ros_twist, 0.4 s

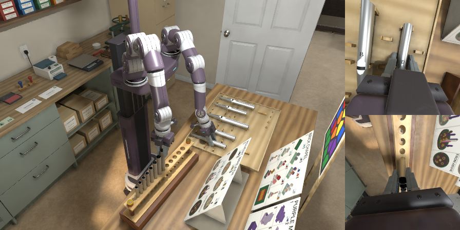R 369 -432 257, 1 -7 -100, 100 6 0, 22. L 476 -31 30, 42 0 -91, 0 -100 0, 33. Base. Camera 810 -1109 1147, -38 67 -63, 87 49 0

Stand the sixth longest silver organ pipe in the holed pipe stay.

right_twist: {linear: {x: -0.001, y: 0.000, z: -0.007}, angular: {x: -0.01, y: 0.00, z: 0.00}}
right_gripper: {position: 0.039}
left_twist: {linear: {x: 0.002, y: 0.000, z: 0.000}, angular: {x: 0.00, y: 0.00, z: 0.00}}
left_gripper: {position: 0.016}
cmd_vel: {linear: {x: 0.000, y: 0.000}, angular: {z: 0.000}}
